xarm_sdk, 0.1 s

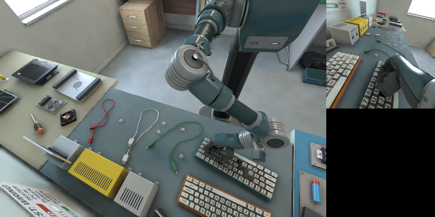R 516 -115 27, 40 -21 -89, -37 -93 5, 0, tips 17 35 107, 19 57 108, 6 44 74, -9 40 66, -21 39 60. Base. Camera 727 -189 629, -55 -23 -80, -24 96 -12
arm.set_servo_cartesian([515.8, -115.5, 26.9, 176.5, -26.9, -20.0])
arm.set_gripper_position(0)
arm.move_thumb(17.5, 35.4, 106.6)
arm.move_index(18.7, 56.6, 107.7)
arm.move_middle(6.3, 43.5, 74.2)
arm.move_ring(-9.5, 40.0, 65.7)
arm.move_little(-21.5, 39.1, 59.5)
base.move(0.0, 0.0, 0.0)

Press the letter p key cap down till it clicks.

arm.set_servo_cartesian([516.1, -115.4, 21.2, 176.4, -26.9, -20.0])
arm.set_gripper_position(4)
arm.move_thumb(17.6, 35.6, 105.4)
arm.move_index(18.7, 54.4, 106.6)
arm.move_middle(6.3, 43.7, 73.9)
arm.move_ring(-9.5, 39.9, 65.7)
arm.move_little(-21.3, 39.1, 59.6)
base.move(0.0, 0.1, 0.0)
